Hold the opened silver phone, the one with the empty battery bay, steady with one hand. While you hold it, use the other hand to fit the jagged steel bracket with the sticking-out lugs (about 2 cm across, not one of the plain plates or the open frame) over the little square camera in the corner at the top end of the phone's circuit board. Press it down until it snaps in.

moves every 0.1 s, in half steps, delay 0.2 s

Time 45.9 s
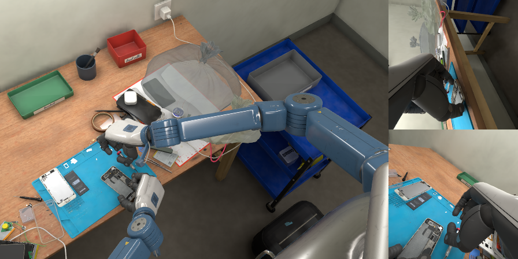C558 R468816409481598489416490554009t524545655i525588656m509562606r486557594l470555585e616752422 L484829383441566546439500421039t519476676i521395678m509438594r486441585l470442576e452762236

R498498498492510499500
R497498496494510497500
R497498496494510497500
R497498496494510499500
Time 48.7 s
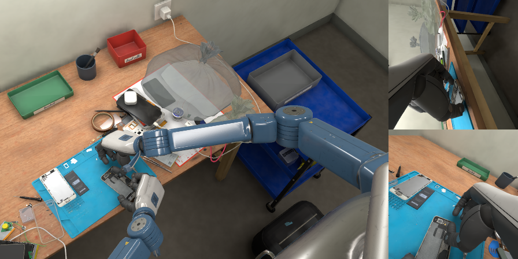C558 R465829405482597482424498565009t524545655i525588656m509562606r486557594l470555585e610759415 L484829383441566546439500421039t519476676i521395678m509438594r486441585l470442576e452762236

R502508500
R502510500
R502506500
R502506500
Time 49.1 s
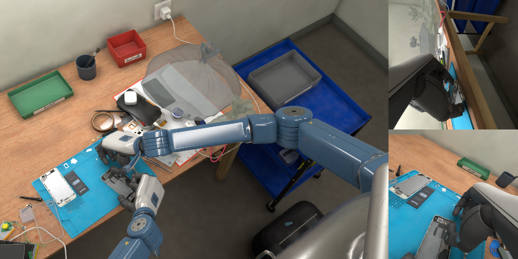C558 R465830405482597481424498565009t524545655i525588656m509562606r486557594l470555585e610760414 L484829383441566546439500421039t519476676i521395678m509438594r486441585l470442576e452762236

R502504500
hold
hold
R502500502
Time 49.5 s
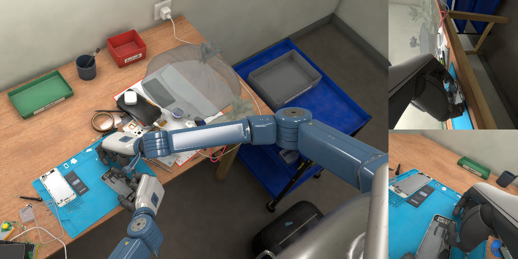C558 R465831405482597481424498565009t525545655i525588656m509562606r486557594l470555585e610761414 L484829383441566546439500421039t519476676i521395678m509438594r486441585l470442576e452762236

R504500503
hold
R506498503t499500500
hold
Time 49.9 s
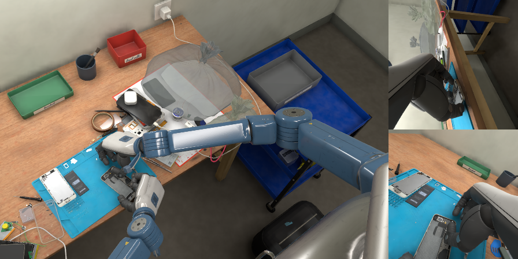C558 R465831406482597481424498565008t525545655i525588656m509562606r486557594l470555585e610761414 L484829383441566546439500421039t519476676i521395678m509438594r486441585l470442576e452762236

R504498503
R504498503
R505498505
Rt498500500
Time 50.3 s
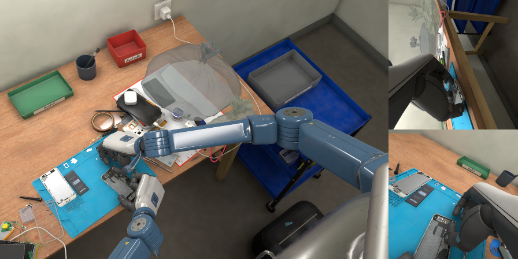C558 R465831406482597481424498565008t525545655i525588656m509562606r486557594l470555585e610761414 L484829383441566546439500421038t519476676i521394678m509438594r486441585l470442576e452762236

hold
hold
R504496499
R502492498t498500500
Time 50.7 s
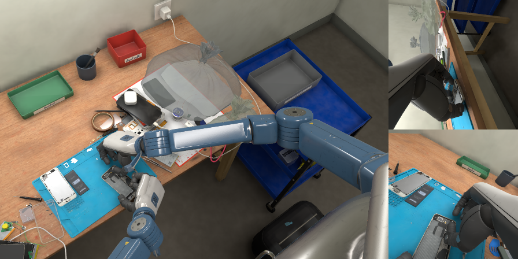C558 R465831406482597481424498565009t525545655i525588656m509562606r486557594l470555585e611761414 L484829383441566546439500421038t519476676i521394678m509438594r486441585l470442576e452762236

R501490496t498500500
R505488493
R515492488t501500500
R522494483e511500505
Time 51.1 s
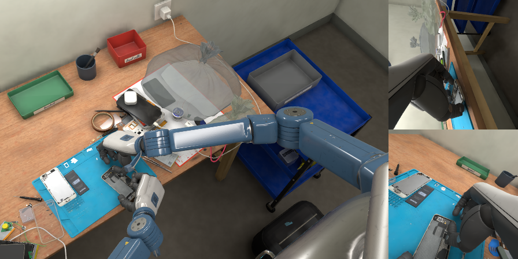C558 R465830406482597482424498565008t523545655i525588656m509562606r486557594l470555585e611760414 L484829383441566546439500421038t519476676i521394678m509438594r486441585l470442576e452762236

R516496486
R507496495500500500500
hold
hold
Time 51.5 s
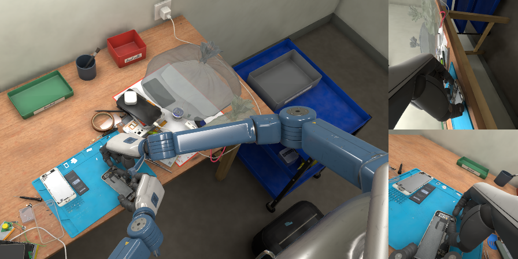C558 R468830403482597482424498565008t524545655i525588656m509562606r486557594l470555585e613761415 L484828383441566546439500421038t519476676i521395678m509438594r486441585l470442576e452762236

R493498505500504500500
R485498510500506500500
R485500510
R491502509
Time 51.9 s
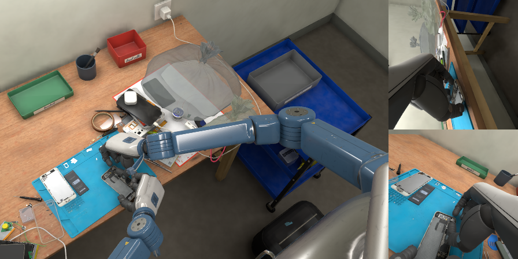C558 R467830404481597482426498567008t524545655i525588656m509562606r486557594l470555585e613761415 L484829383441566546439500421038t519476676i521395678m509438594r486441585l470442576e452762236

R497504504
R500504500
R502504500
R502502500
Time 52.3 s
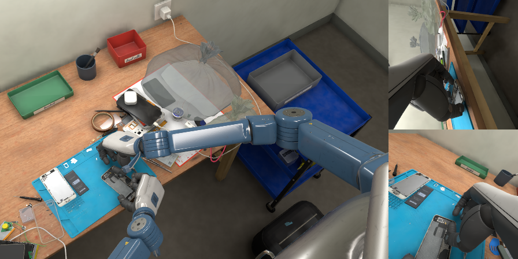C558 R465831406482597482426499567008t524545655i525588656m509562606r486557594l470555585e610761414 L484829383441566546439500421038t519476676i521395678m509438594r486441585l470442576e452762236

hold
hold
hold
R504498499
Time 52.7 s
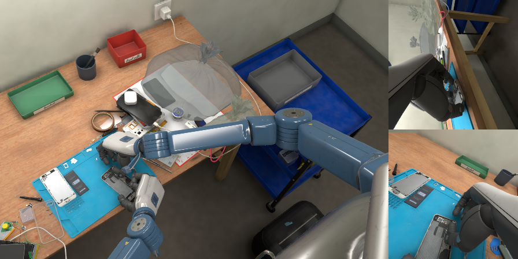C558 R465831406482597482426498568008t524545655i525588656m509562606r486557594l470555585e610761413 L484829383441566546439500421038t519476676i521395678m509438594r486441585l470442576e452762236

R504498501
hold
R504498501
R504498501
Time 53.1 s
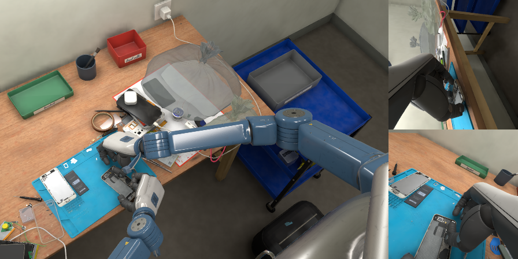C558 R465831406481597482426498568008t524545655i525588656m509562606r486557594l470555585e610761414 L484829383441566546439500421038t519476676i521395678m509438594r486441585l470442576e452762236

R504498503
hold
hold
hold
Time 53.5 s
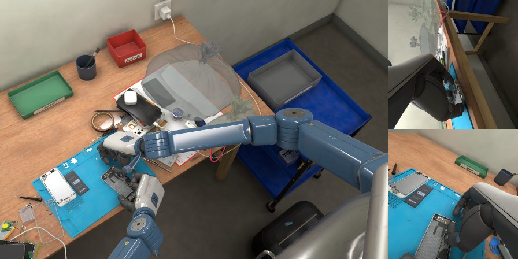C558 R465831406481597482426498568009t525545655i525588656m509562606r486557594l470555585e611761414 L484829383441566546439500421038t519476676i521394678m509438594r486441585l470442576e452762236

R502496500
Rt499500500 Lt504494500r500499499
hold
hold
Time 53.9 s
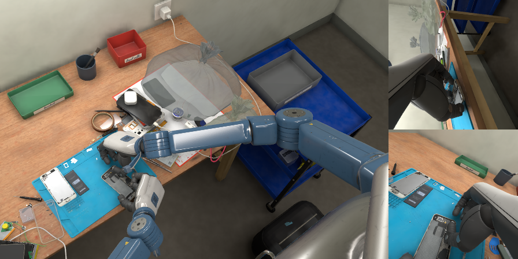C558 R465831406482597482426498568009t525545655i525588656m509562606r486557594l470555585e611761414 L484829383441566546439500421038t519476676i521394678m509438594r486441585l470442576e452762236

R502496500
hold
R502496500
R502496498
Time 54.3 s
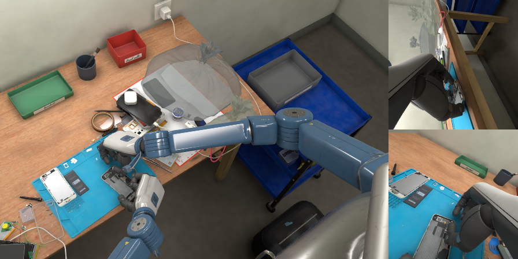C558 R465831406481597482426498568008t524545655i525588656m509562606r486557594l470555585e611761414 L484828383441566546439500421038t520476676i521394678m509438594r486441584l470442576e452762236

R502494498
R502494500
R502492500
R502486500502498500500
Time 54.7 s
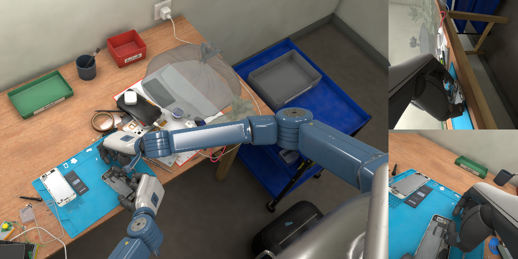C558 R465831406481597482426498568008t524545655i525588656m509562606r486557594l470555585e611761414 L484828383441566546439500421038t520476676i521394678m509438594r486441584l470442576e452762236

R504472499510492499500
R504460501516484498500e495470521
R506458503520478497500e495462527
R511462507522478497500e499462526
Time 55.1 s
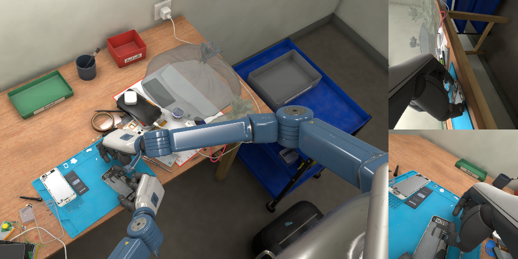C558 R466827406483597486424496564008t524545655i525588656m509562606r486557594l470555585e611760415 L484828383441566546439500421038t520476676i521395678m509438594r486441584l470442576e452762236

R515468510522478497500e503468524
R516472514520478497500
R518482516516480496500
R516484514514484496500
